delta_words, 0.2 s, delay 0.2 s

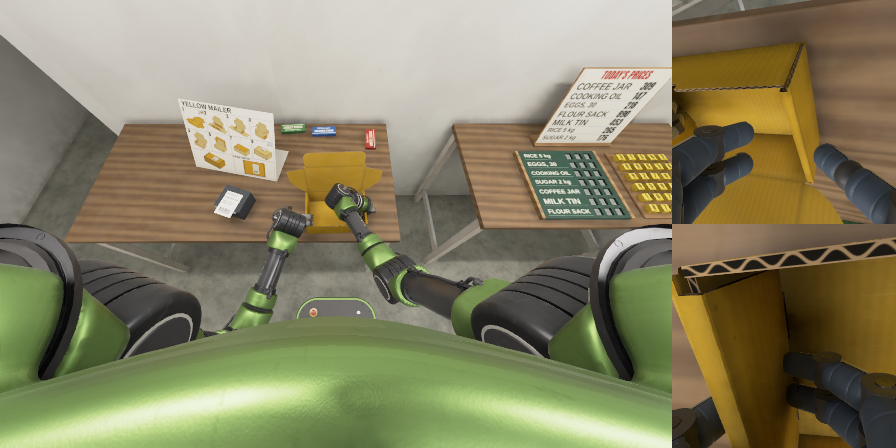R 118 880 439, 18 97 16, -98 19 -1, 4, tips 0 -14 144, 12 7 142, -12 7 142. L -130 779 373, 30 85 44, -94 19 27, 40, tips 0 29 146, 12 -28 147, -12 -28 146. Base. Head 0 66. Camera 910, 0 91 41, 100 0 0

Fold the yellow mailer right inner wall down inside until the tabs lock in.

R right 1 down 3 away 1 tipaway 0 open 9t500495500i500505501m500505501 L right 0i500500500m500500500 B500500500
